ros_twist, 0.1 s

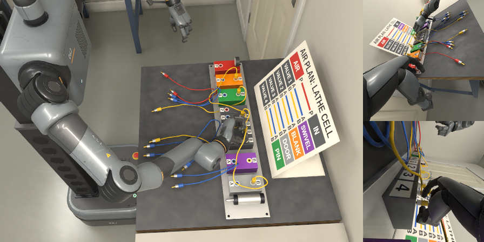R 668 -107 70, 88 21 -42, -9 95 29, 13, tips 18 25 107, 26 66 109, 6 44 75, -13 40 66. L 439 354 124, 1 1 -100, -57 82 0, 39, tips 17 -8 116, 27 -84 117, 6 -44 75, -13 -40 66. Base. Camera 451 -737 1137, -2 54 -84, 100 -4 -5

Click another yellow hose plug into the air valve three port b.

right_twist: {linear: {x: 0.008, y: 0.007, z: 0.022}, angular: {x: -0.04, y: 0.00, z: 0.01}}
right_gripper: {position: 0.012}
right_thumb: {thumb_x: 0.000, thumb_y: 0.000, thumb_z: 0.000}
right_index: {index_x: 0.000, index_y: 0.000, index_z: 0.000}
right_middle: {middle_x: 0.000, middle_y: 0.000, middle_z: 0.000}
right_ring: {ring_x: 0.000, ring_y: 0.000, ring_z: 0.000}
left_twist: {linear: {x: 0.000, y: 0.000, z: 0.000}, angular: {x: 0.00, y: 0.00, z: 0.00}}
left_gripper: {position: 0.040}
left_thumb: {thumb_x: 0.000, thumb_y: 0.000, thumb_z: 0.000}
left_index: {index_x: 0.000, index_y: 0.000, index_z: 0.000}
left_middle: {middle_x: 0.000, middle_y: 0.000, middle_z: 0.000}
left_ring: {ring_x: 0.000, ring_y: 0.000, ring_z: 0.000}
cmd_vel: {linear: {x: 0.000, y: 0.000}, angular: {z: 0.00}}
